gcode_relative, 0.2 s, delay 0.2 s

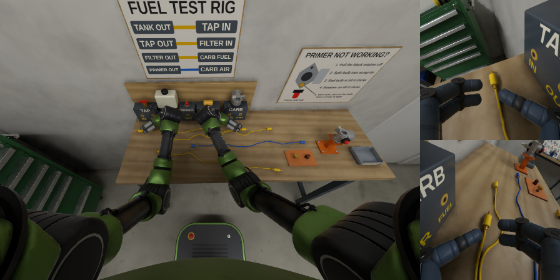R 638 -153 902, 0 -85 -53, -89 -24 39, 21, tips 0 -20 129, 12 19 131, -12 19 131. L 625 348 902, -7 85 -53, 90 -18 -39, 22, tips 0 20 129, 12 -19 131, -12 -19 131. Base. Head 0 56. Camera 106 1 1558, 56 0 -83, 0 -100 0

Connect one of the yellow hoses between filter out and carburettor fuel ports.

T1 G91 G1 X1.2 Y-7.3 Z-8.5 A0.0 B-0.4 C0.4 S21.6
T2 G91 G1 X0.4 Y7.4 Z-8.1 A0.3 B-0.2 C0.3 S22.0
